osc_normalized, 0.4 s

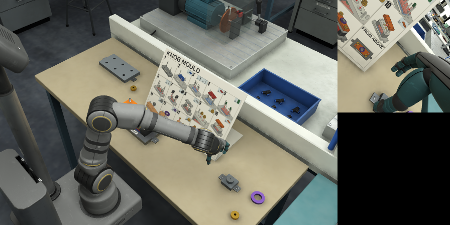R 435 -216 119, 0 0 -100, 100 0 0, 63, tips 13 2 104, 18 78 106, 4 77 106. Base. Camera -243 -663 1151, 49 50 -71, 72 -70 0

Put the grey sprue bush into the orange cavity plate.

[0.078, -0.337, -0.284, 0.000, 0.000, 0.000, -0.26, 0.001, 0.044, 0.000, 0.000, -0.023, 0.000, 0.000, -0.009, -0.006, 0.000, 0.002, 0.000]
